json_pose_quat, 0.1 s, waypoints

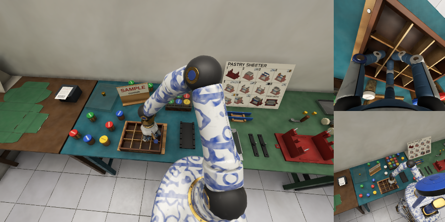R 360 277 41, 0 1 -100, 0 100 1, 14, tips 0 -19 146, 11 8 143, -10 8 143. Base. Camera 12 156 795, 58 5 -81, 8 -100 0
{"arm": {"position": [0.360, 0.277, 0.041], "rotation": [0.000, -0.001, 1.000, 0.003], "gripper": 0.014, "thumb": [0.000, -0.019, 0.146], "index": [0.011, 0.008, 0.143], "middle": [-0.010, 0.008, 0.143]}, "base": [0.000, 0.000, 0.000]}

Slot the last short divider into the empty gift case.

{"arm": {"position": [0.360, 0.278, 0.047], "rotation": [0.005, -0.001, 1.000, -0.001], "gripper": 0.034, "index": [0.025, 0.013, 0.149], "middle": [-0.027, 0.013, 0.149]}}
